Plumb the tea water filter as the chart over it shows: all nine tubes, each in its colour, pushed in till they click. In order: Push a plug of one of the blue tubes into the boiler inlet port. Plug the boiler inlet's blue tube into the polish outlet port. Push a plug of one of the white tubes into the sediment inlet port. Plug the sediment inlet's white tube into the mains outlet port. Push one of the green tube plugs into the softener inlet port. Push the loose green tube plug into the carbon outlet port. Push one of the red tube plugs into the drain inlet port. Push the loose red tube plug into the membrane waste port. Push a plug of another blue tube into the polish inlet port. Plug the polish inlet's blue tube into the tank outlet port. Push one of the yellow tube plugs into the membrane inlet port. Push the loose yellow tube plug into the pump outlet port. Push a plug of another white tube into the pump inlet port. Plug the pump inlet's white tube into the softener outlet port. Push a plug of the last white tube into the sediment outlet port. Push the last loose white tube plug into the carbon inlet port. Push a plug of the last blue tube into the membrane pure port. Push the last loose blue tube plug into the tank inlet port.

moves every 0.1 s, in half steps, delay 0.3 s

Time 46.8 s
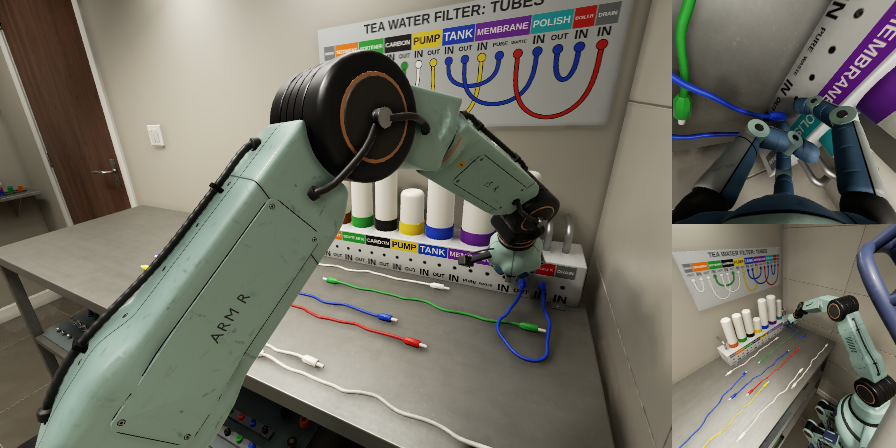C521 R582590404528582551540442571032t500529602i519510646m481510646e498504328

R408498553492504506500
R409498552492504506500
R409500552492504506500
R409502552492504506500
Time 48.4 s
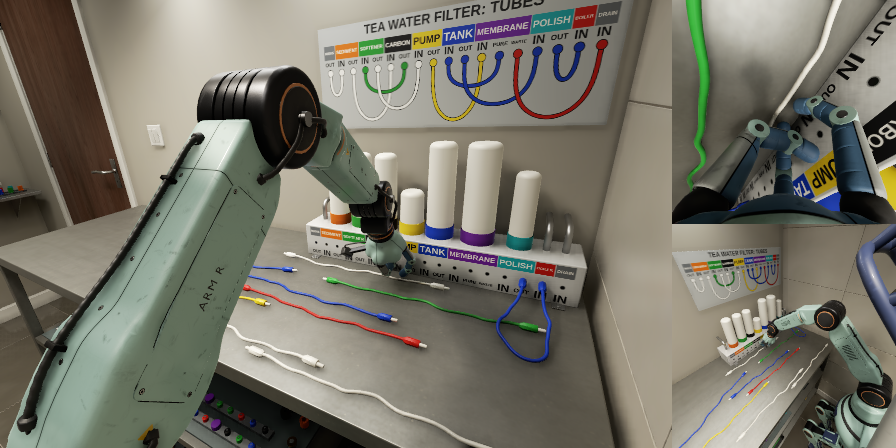C521 R528604433524590537549456575032t500529603i519510646m481510646e479504344

R486500478
R480498470
R476498463i500500501
R473500460
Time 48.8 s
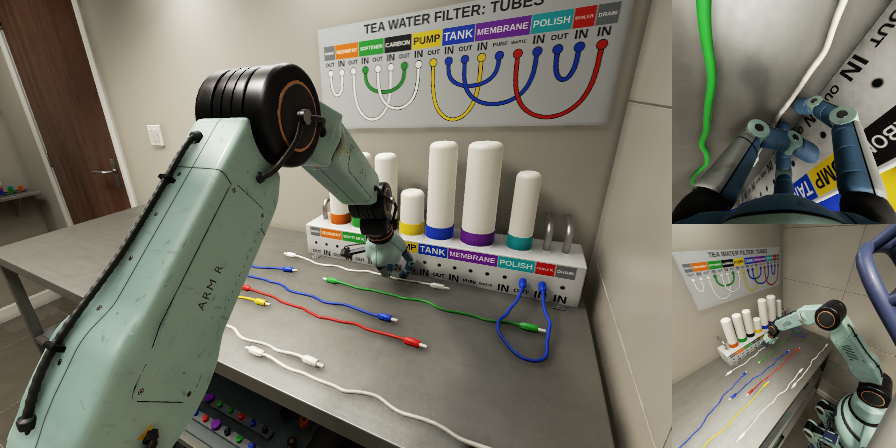C521 R527604432524590537549456575032t500529602i519510646m481510646e479503343

R473498460
R479488468
R486476481
R495466494
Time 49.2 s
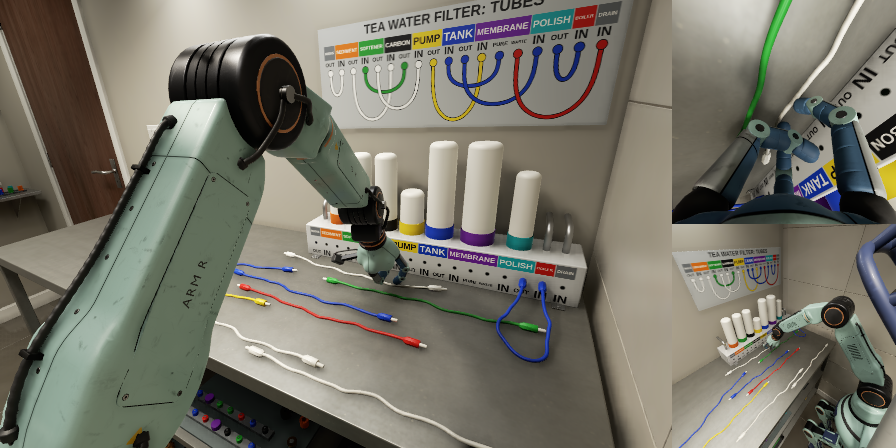C521 R522604424524590537549456575032t500529603i519511647m482510646e476498338

R501464502
R502478503
R502490503
hold
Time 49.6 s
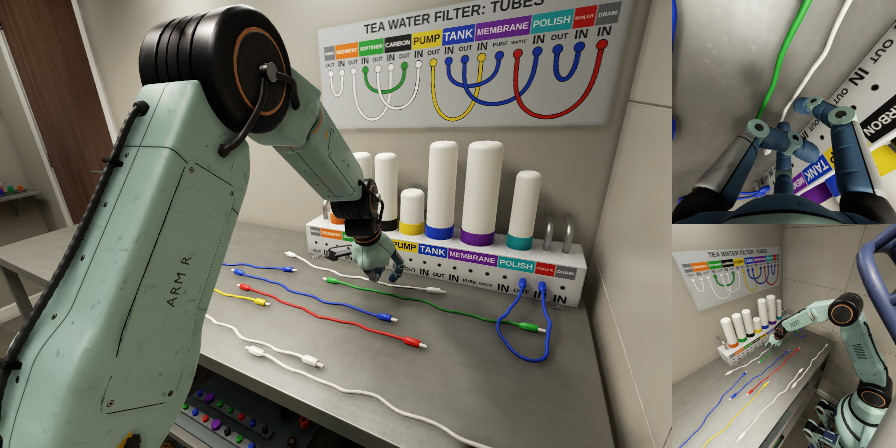C521 R519598420524590537549456575032t500529602i519510647m481510646e473494333

hold
hold
R518476494500512500500
R537454486500528500500
R547460483498548501500
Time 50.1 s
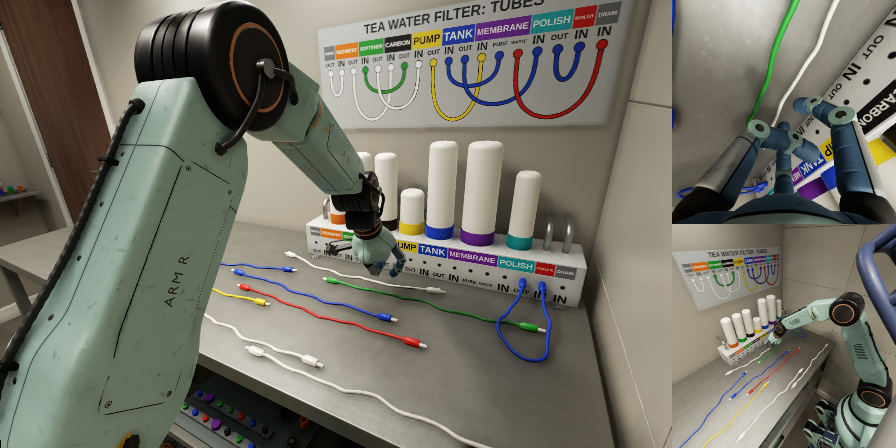C521 R520596421524590537549456575032t500529602i519510647m481510646e473493332

R551474485497566502500
R551488488498576501500
R549496489498580501500
R551502488498578501500
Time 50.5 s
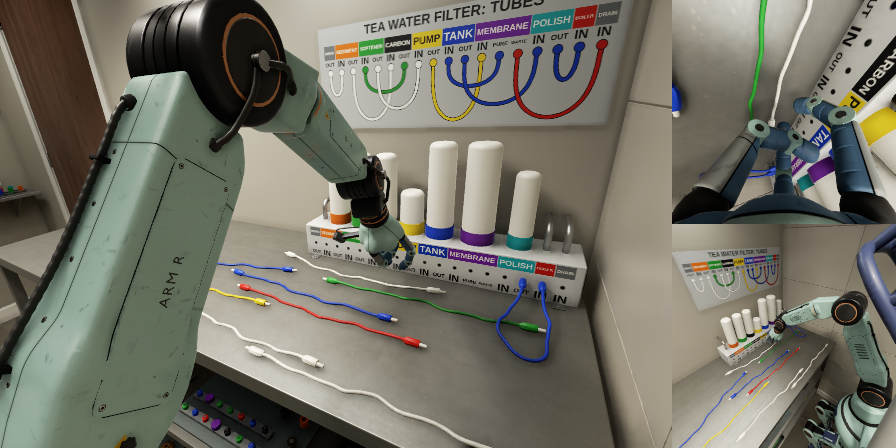C521 R526589418530590531563457564032t500529603i519510647m481510646e472492331

R552508486500572500500
R551518485500556500500
R547524486500538500500
R527518493500518500500
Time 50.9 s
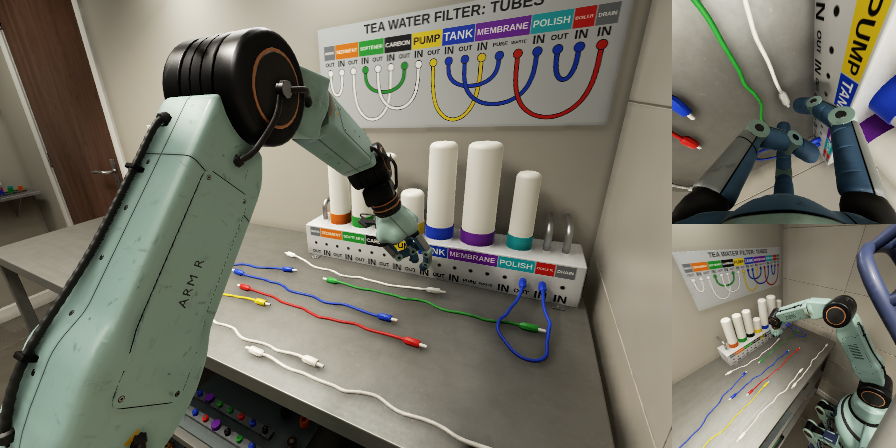C521 R538588415540591508589459519032t500529602i519510647m481510646e476498338

R510508497500506500500
hold
hold
R500500500
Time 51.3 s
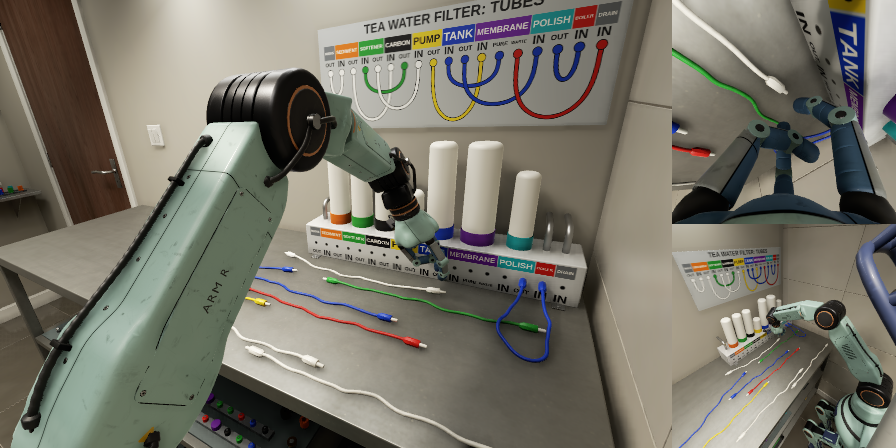C521 R547592412540591496591460491032t500529603i519510647m481510646e481505343

hold
hold
R484516512500506500500
R468534524500510500500
R471544524500508500500
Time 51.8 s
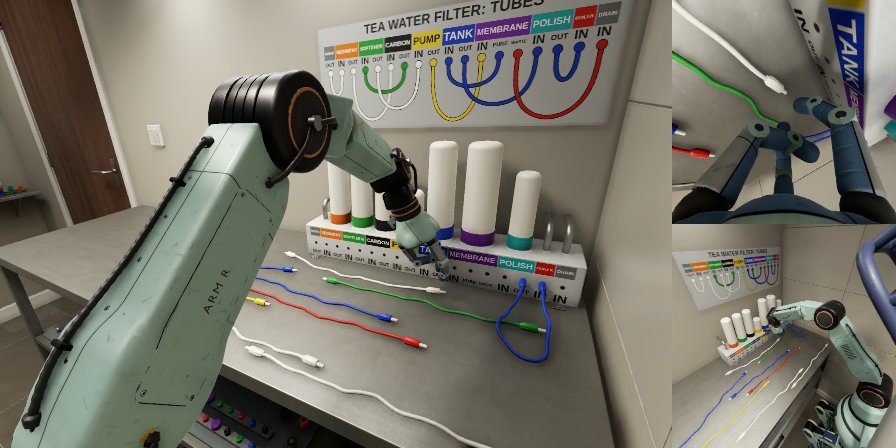C521 R547592412540591496591459491032t500529603i519510647m481510646e481505343

R481542514500506500500
R492534506
R497526502
R500514500
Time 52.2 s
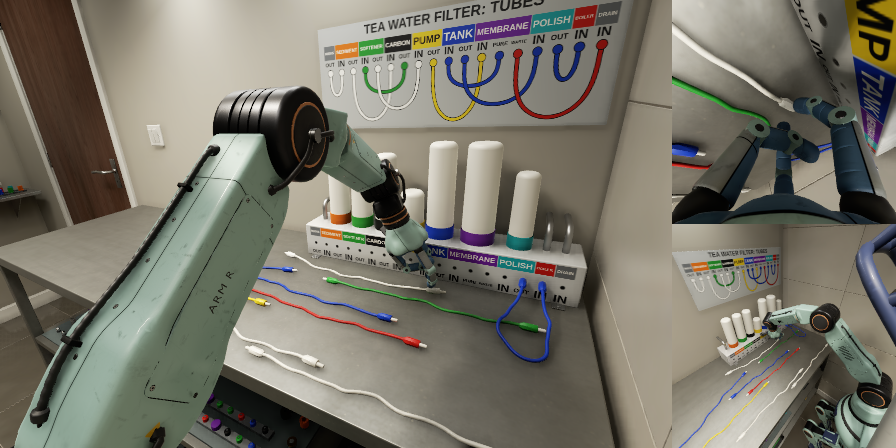C521 R542599416540591493590459486032t500529602i519510647m481510646e481508347

R500504500
hold
R500502500
hold
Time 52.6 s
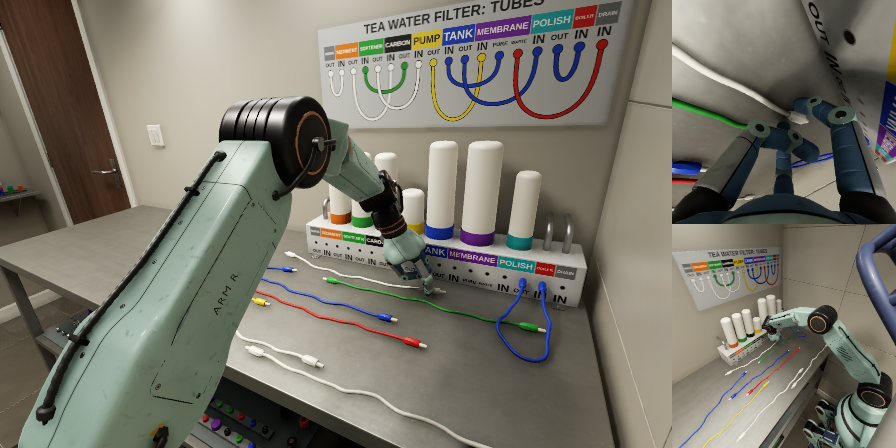C521 R541604416540591493590459485032t500529603i519510647m481510646e481511349

hold
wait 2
Ri492496500m509495500
Ri482490492m517491493
Ri481490491m518490492
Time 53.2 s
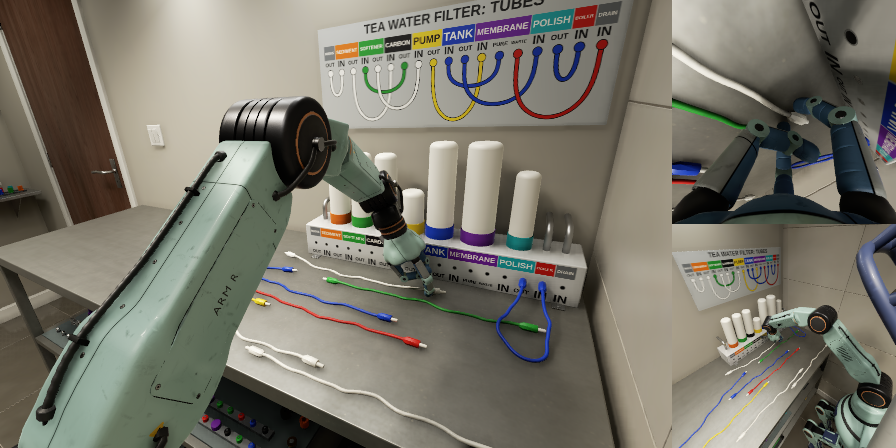C521 R542604416540591493590459485032t500529603i519510647m481510646e481511349

Ri485492491m515492491
Ri480491486m520492487
Ri480493486m520494487
Ri480495487m519496488
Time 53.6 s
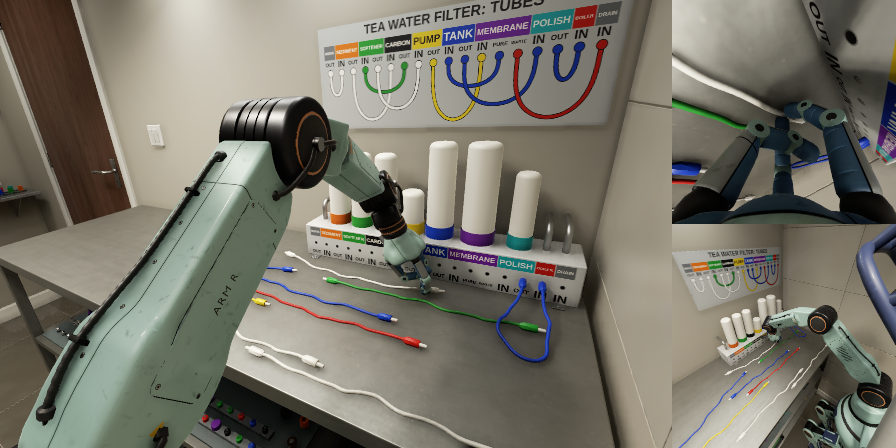C521 R542604416540591493590459485016t500529602i509503644m491502644e481511349

Rt500500499i481498488m518498489
hold
Ri481498489m518499490
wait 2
R500496500
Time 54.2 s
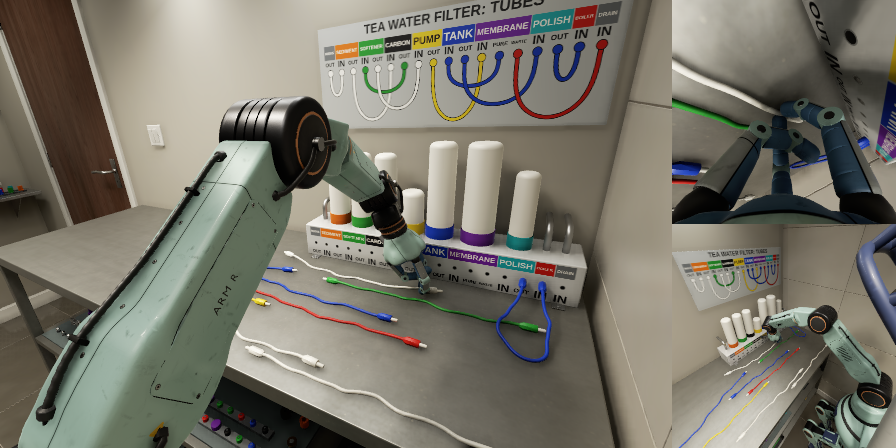C521 R542604416540591493590459485015t500529602i509499643m491499642e481511349

R498490501
R491474504
R482458509500496500500
R461448514500486500500
R441446518500476500500
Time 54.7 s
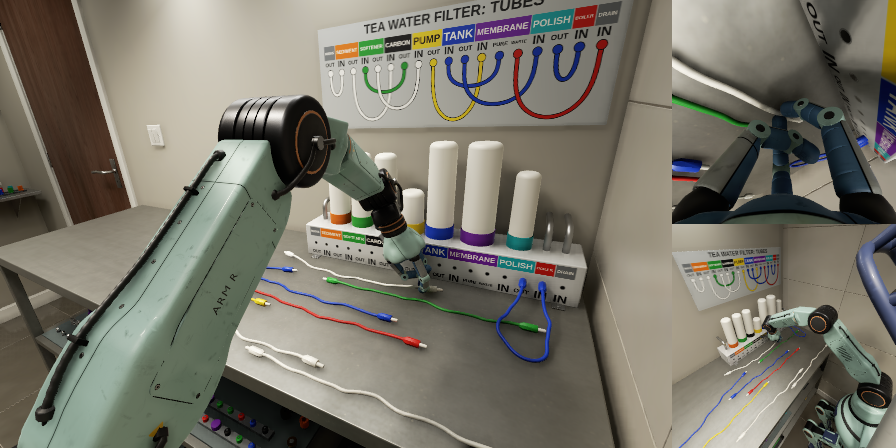C521 R541602416540591493590459485015t500529602i509499643m491499642e481511349

R423454520500462500500
R413468520500452500500
R405478520500444500500
R405484520500442500500
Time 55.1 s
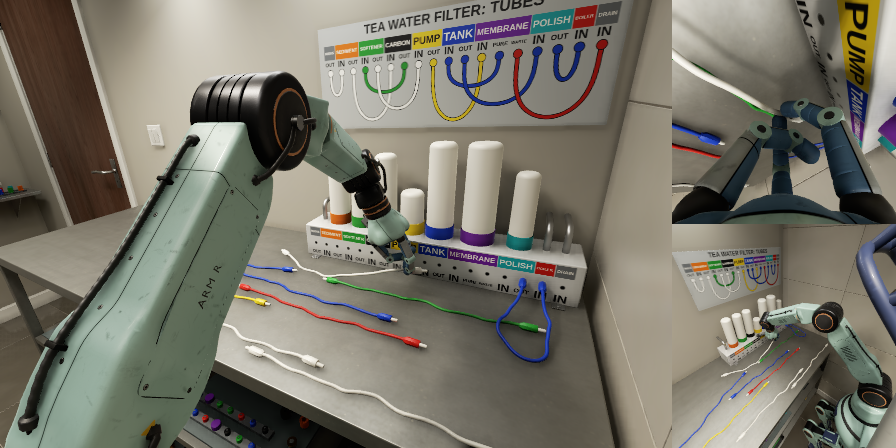C521 R531591420541591499591459497015t500529602i509499643m491499642e476505346

R403486520500440503500
R404488521500440503500
R404488521500440500500
R408490523500442500500
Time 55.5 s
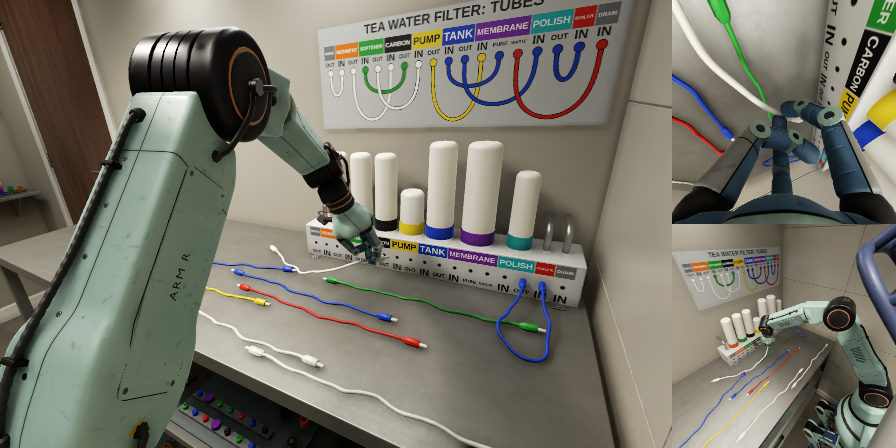C521 R511587424538591516584459535015t500529601i509499643m491499642e467496338

R416490537500442503500
R429492552500444503500
R465500563501458502500
R497504570500474500500
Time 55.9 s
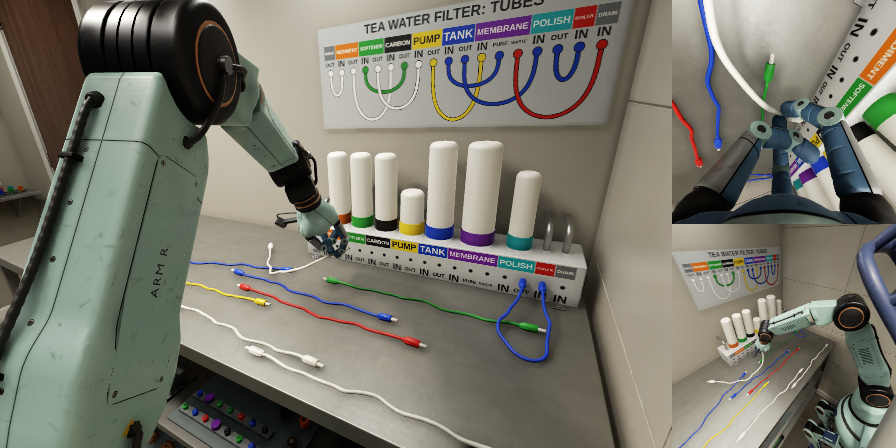C521 R489584430528591531560459569015t500528602i509499643m491499642e462491333

R514506559500488500500
R517504540
R511502519
R505500506
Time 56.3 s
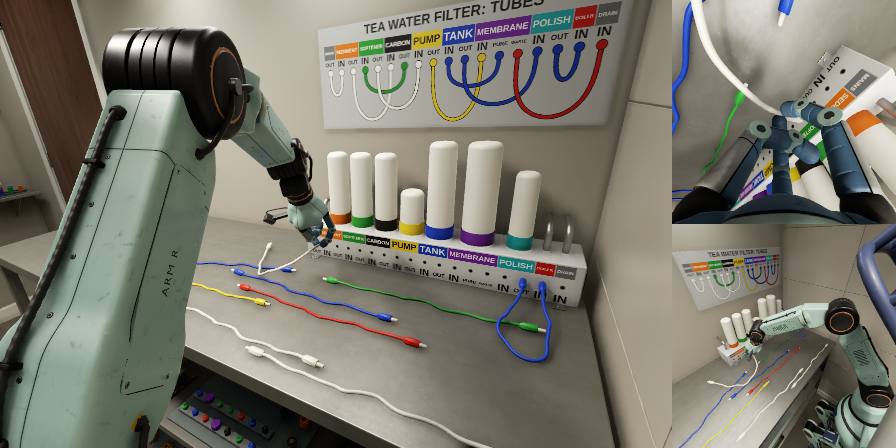C521 R483584444518591536539459582015t500529601i509499643m491499642e461495339

hold
hold
R500500500
hold
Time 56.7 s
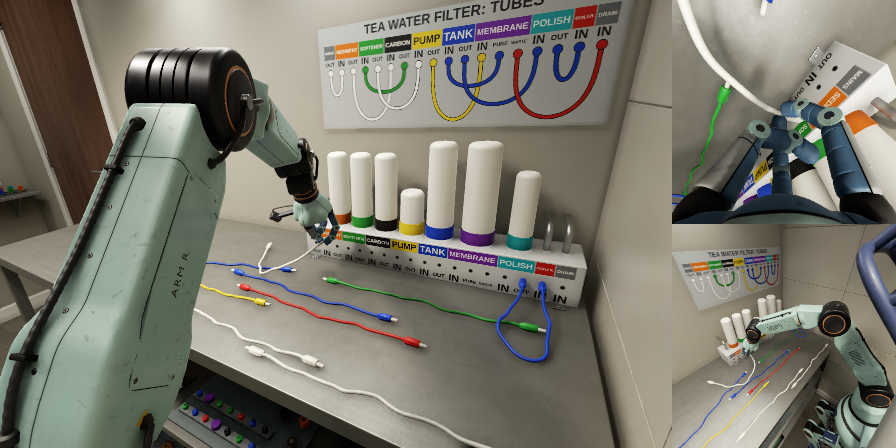C521 R485584448518591537539459582015t500529602i509499643m491499642e462498343

hold
R491514512
R481526524
R475532531498498501500
R474532529
R479528525
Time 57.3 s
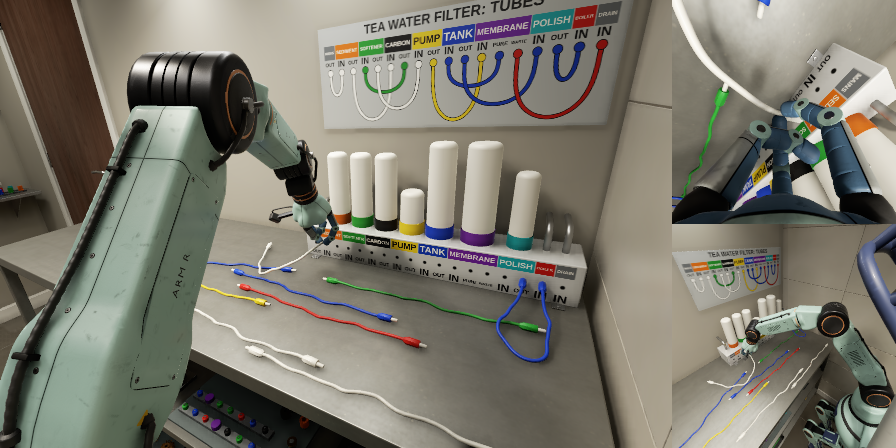C521 R484586449518591537539459582015t500529601i509499643m491499642e462499344

R481522521
R489512513
hold
R500502500
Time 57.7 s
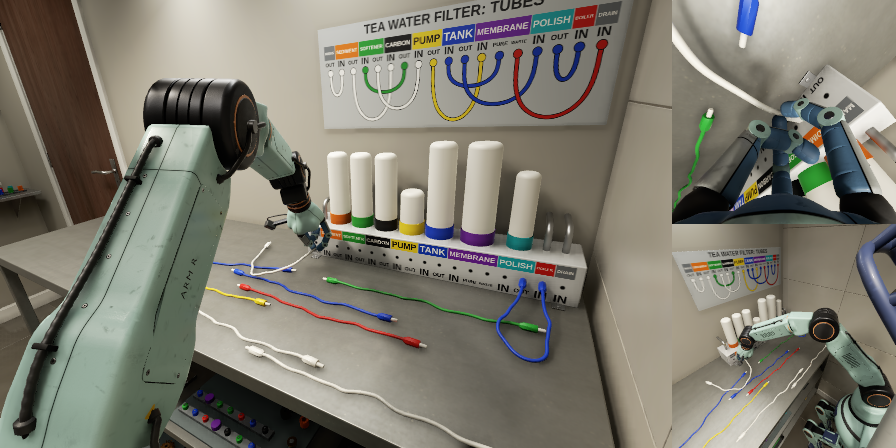C521 R479593455517592536539460583015t500529602i509499643m491499642e461505351

hold
hold
hold
hold
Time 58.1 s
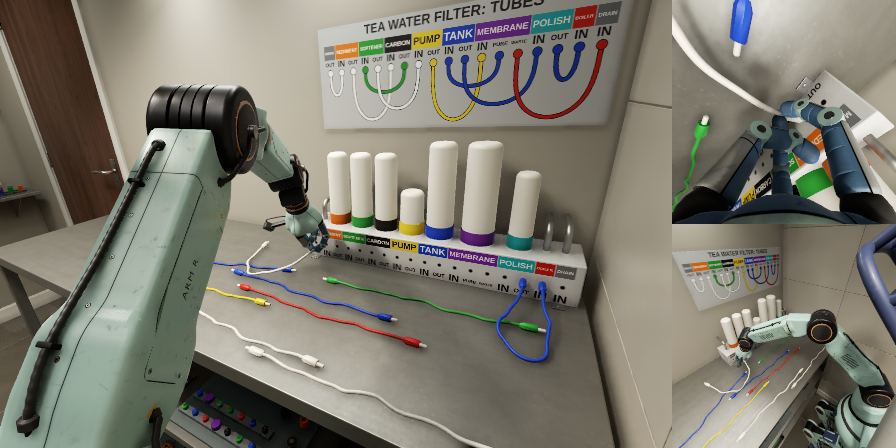C521 R478594456517592537539460583015t500529602i509499643m491499642e460506352

hold
R502500503503500500500
R506502508504502499500
R508504507
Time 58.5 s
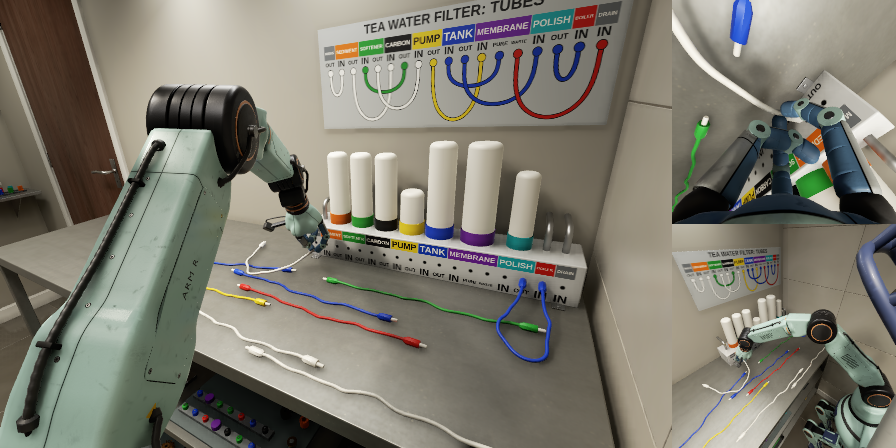C521 R478594456517592537539460583015t500529601i509499643m491499642e460506352

R506504505502500499500
R506504505
R505504504
R504504502
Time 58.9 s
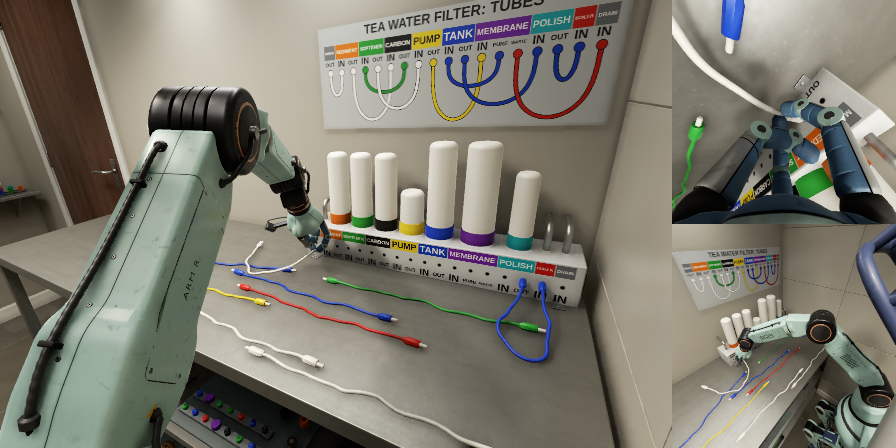C521 R479595458518591538539458582015t500528602i509499643m491499642e461507353

R504502502
R502498503
R503496508
R504498512
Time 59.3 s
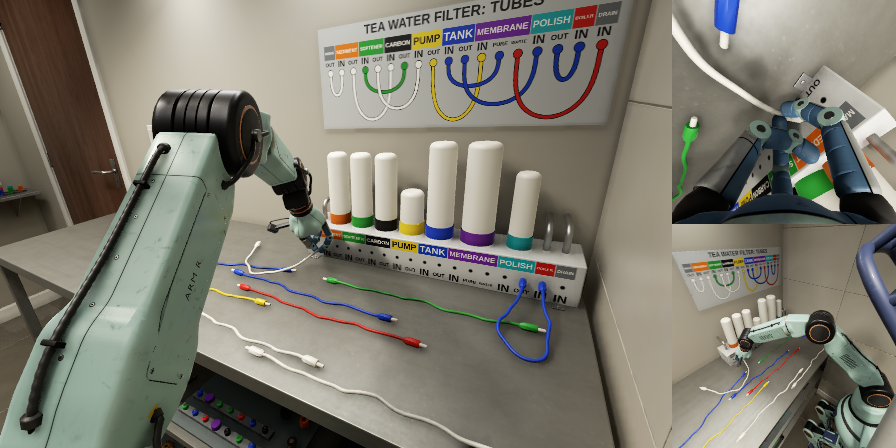C521 R480595458518591538539458582015t500529602i509499643m491499642e461507353

R506500515
R509500516
R509500516
hold
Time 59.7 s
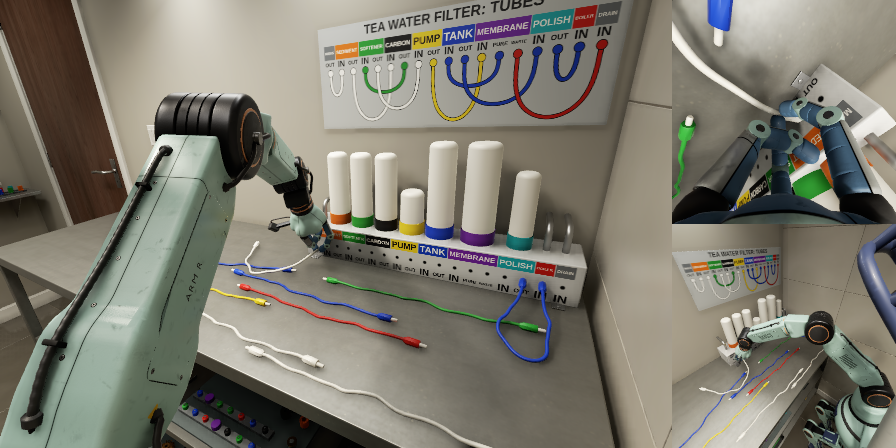C521 R480595460518591538539458582016t500529602i509497642m491496642e461508354

R506498508i482503491m517504492
Rm517505493
Rt500500501i482504492
hold
